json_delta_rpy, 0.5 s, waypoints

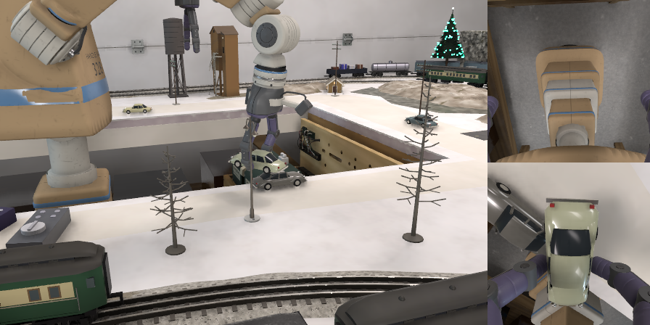R 391 -427 70, -11 14 -98, -75 -66 0, 34, tips 0 -25 146, 0 26 146. L 347 -4 269, 0 0 -100, 0 -100 0, 126, tips 0 75 146, 0 -74 147. Camera 150 -1171 315, 26 92 -30, 96 -28 -2

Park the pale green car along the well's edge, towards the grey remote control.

{"right": {"position": {"x": -88.4, "y": 20.6, "z": -11.2}, "rotation": {"roll": -0.2, "pitch": 0.1, "yaw": 32.0}, "grip": 0.16, "thumb": {"thumb_x": 0.0, "thumb_y": 10.5, "thumb_z": -3.0}, "index": {"index_x": 0.0, "index_y": -15.3, "index_z": -4.2}}, "left": {"position": {"x": -0.2, "y": 0.0, "z": 0.0}}}
